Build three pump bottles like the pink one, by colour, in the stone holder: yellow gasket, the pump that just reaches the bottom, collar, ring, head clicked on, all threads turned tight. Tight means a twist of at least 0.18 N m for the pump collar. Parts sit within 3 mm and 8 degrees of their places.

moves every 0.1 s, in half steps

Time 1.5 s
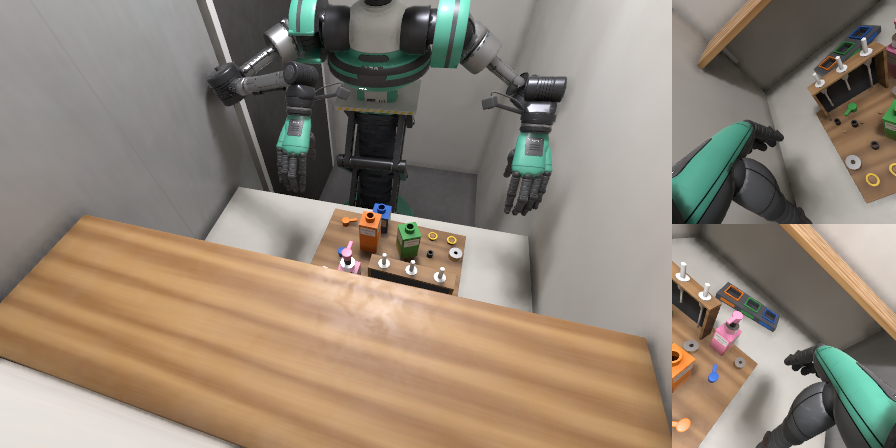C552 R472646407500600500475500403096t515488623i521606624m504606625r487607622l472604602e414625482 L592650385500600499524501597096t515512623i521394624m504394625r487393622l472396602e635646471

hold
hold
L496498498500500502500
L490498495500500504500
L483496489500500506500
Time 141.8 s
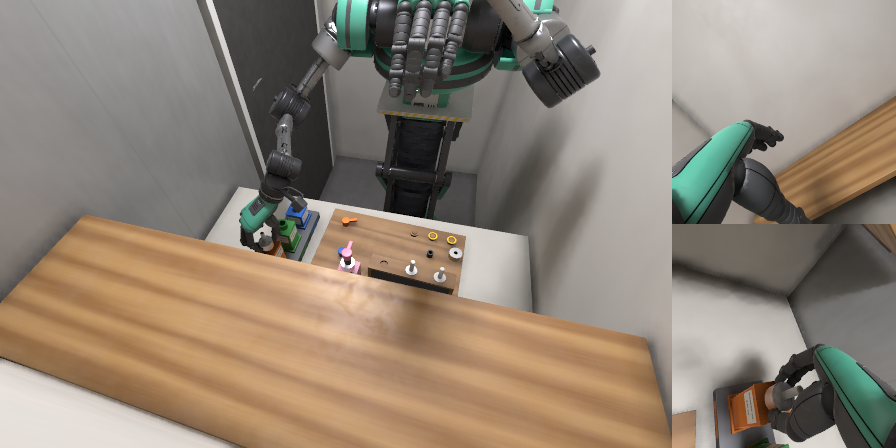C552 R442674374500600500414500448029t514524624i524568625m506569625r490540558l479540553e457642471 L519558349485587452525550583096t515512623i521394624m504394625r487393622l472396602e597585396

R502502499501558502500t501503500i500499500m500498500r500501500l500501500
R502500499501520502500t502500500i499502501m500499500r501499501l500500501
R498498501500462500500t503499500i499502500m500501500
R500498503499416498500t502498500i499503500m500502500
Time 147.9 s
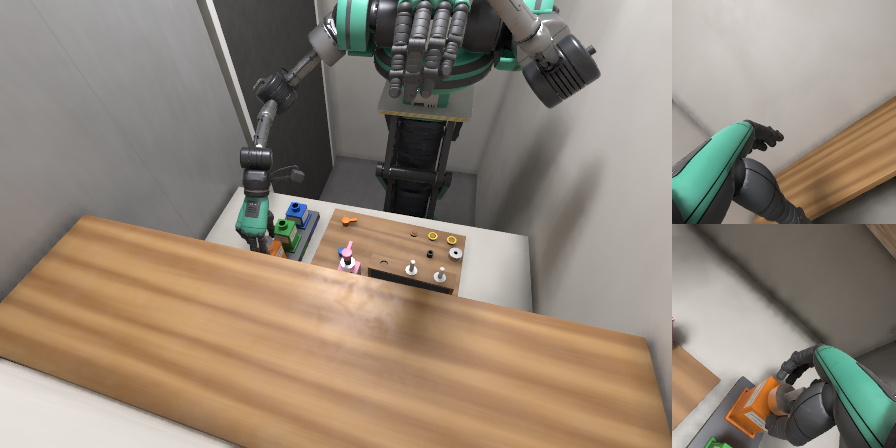C552 R444676374500600500479500402046t515516624i524577626m506577625r490539563l479539558e448635482 L519558349485587452525550583096t515512623i521394624m504394625r487393622l472396602e597585396

R497496502r500500502l500500502
R495490503t500502500i500498500m500498500r499501502
R495490503t500505500i500495500m500495500
Rm500495500
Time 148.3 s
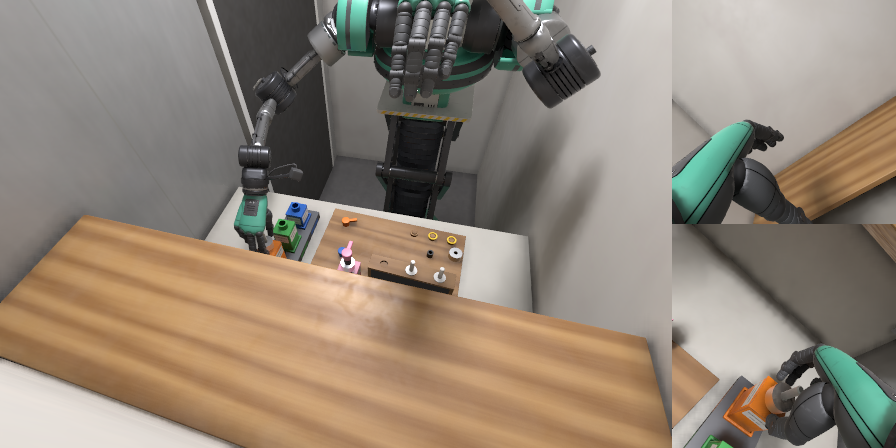C552 R443674374500600500479500402042t515518624i524575625m506575625r490540565l478539560e447635483 L519558349485587452525550583096t515512623i521394624m504394625r487393622l472396602e597585396

Rt500505500i500495500m500495500
Rt500504500i500496500m500495500
R500500500t500504500
Rt501504499m500498499
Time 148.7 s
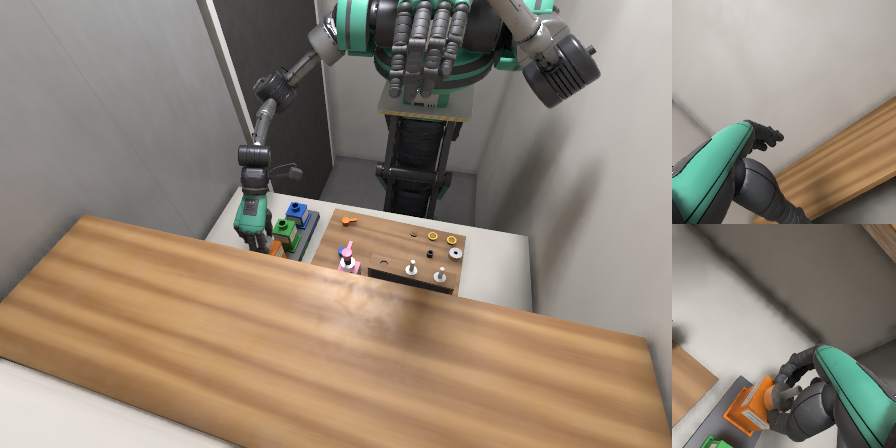C552 R443674374500600500479500402031t515523625i524569625m506570626r490540566l478539560e447635483 L519558349485587452525550583096t515512623i521394624m504394625r487393622l472396602e597585396

Rt501509498i499497499m500496498r500501498l501500498
Rt501510498i499496499m500495498r500500497
Ri499495499m500494499l501500497
Rr500500497
Rr500500497l501500498
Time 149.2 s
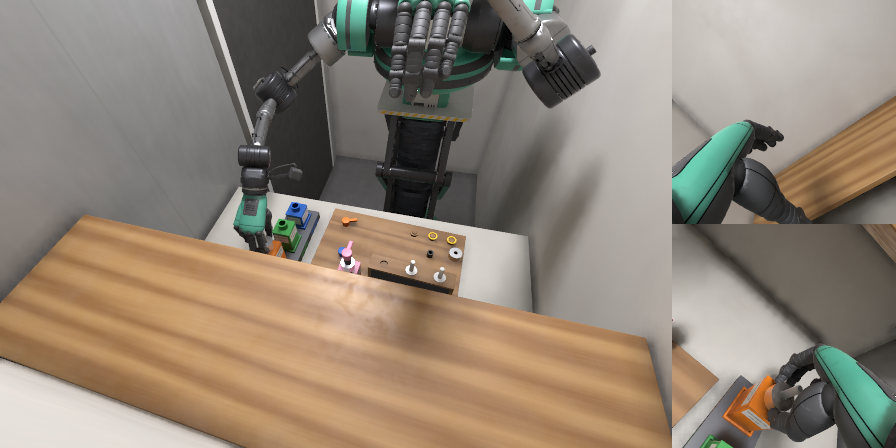C552 R443674374500600500479500402029t515524624i523568625m506569625r490540563l479539557e447635483 L519558349485587452525550583096t515512623i521394624m504394625r487393622l472396602e597585396

Rt500510498l501500498
R500500500502502499500r500500497l500500498
R500500500502528499500
R500502500501562502500r500501497l500500498
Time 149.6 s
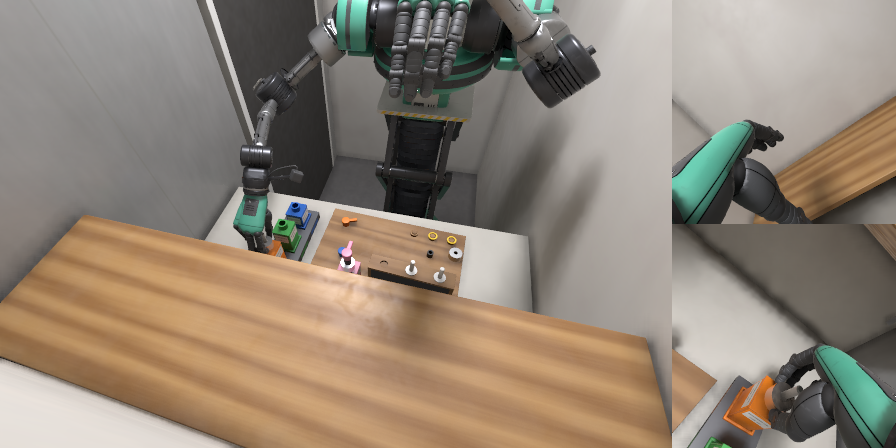C552 R443674374500600500467500406029t513524624i524568625m507569625r490540559l479540554e447635482 L519558349485587452525550583096t515512623i521394624m504394625r487393622l472396602e597585396

R500504500501584502500
R500504500500592500500t505510498m499494498r500501498l500501498
R502504499500592500500t507510498i499495499
R502504499501588502500t507508499i499495499m500497499r500501499
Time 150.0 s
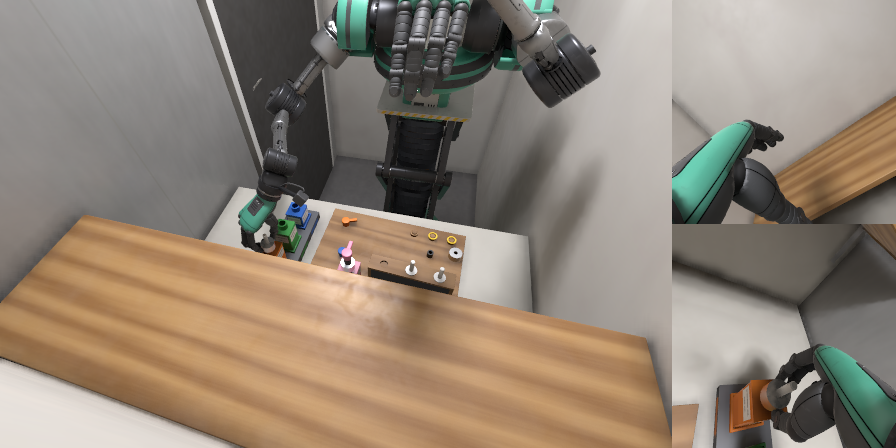C552 R442675375500600500417500444025t511526623i524569625m506564624r490541557l478540552e454640475 L519558349485587452525550583096t515512623i521394624m504394625r487393622l472396602e597585396

R502502499501560502500t502502500i500498500m500501501
Rt498498501i500499500m501504502r500500501l500499501
R500500500503502500500t498496500i500501500m500505501r500499501
R500498500503492500500t499496500i500502500m500504500
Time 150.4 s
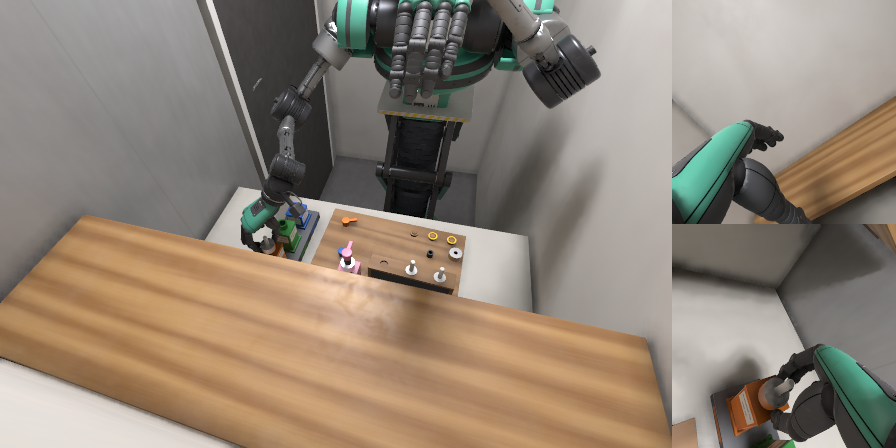C552 R443675374500600500409500459030t510524624i524570625m506568625r490541558l478540553e458642469 L519558349485587452525550583096t515512623i521394624m504394625r487393622l472396602e597585396

R500496500500466500500t499496500i500503500m500504500
R501498502500432500500t500495500i500505500m500506500
R500498503500408500500t502496500r500500502l500500503e452478564
R500498503499402498500t505503501i500497500m500498500r500500508l501500507
